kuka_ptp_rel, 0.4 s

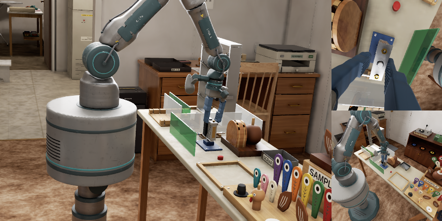R joints 20 36 114 0 36 -89, 469 -161 120, -10 4 -99, -93 35 11, 36. Torso joints 204. Base. Camera -861 -1468 658, 62 74 -26, 78 -63 7

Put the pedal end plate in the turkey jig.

PTP_REL {A1 0.01, A2 0.00, A3 0.00, A4 0.00, A5 0.06, A6 -0.07}
GRIP(26.6)
